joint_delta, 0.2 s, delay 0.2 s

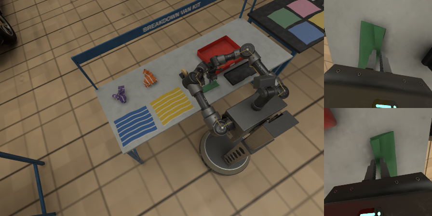R joints 109 3 -120 84 -64 31 84, 526 -64 31, -17 0 -99, -98 6 17, 13. L joints 108 2 -120 81 -65 32 78, 533 64 32, -17 0 -99, 99 -1 -17, 12. Torso joints 604. Base. Camera -134 696 1407, 43 -15 -89, -48 -87 -9

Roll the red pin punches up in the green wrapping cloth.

R509510512541507452522515 L509513512544508452520516 B500500500
